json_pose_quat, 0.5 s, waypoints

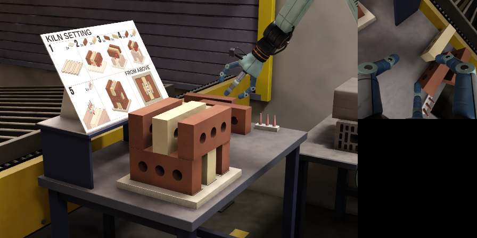R 536 -48 194, 58 22 -78, 35 -94 -1, 86, tips 0 -51 147, 44 25 146, -44 26 146. Base. Camera -407 1524 633, 57 -77 -29, -80 -60 0
{"arm": {"position": [0.536, -0.048, 0.194], "rotation": [0.062, -0.930, -0.166, -0.323], "gripper": 0.086, "thumb": [0.000, -0.051, 0.147], "index": [0.044, 0.025, 0.146], "middle": [-0.044, 0.026, 0.146]}, "base": [0.000, 0.000, 0.000]}

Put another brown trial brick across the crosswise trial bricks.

{"arm": {"position": [0.594, -0.170, 0.151], "rotation": [0.009, -0.942, -0.025, -0.336], "thumb": [0.000, -0.051, 0.146], "index": [0.043, 0.026, 0.147], "middle": [-0.044, 0.025, 0.147]}}
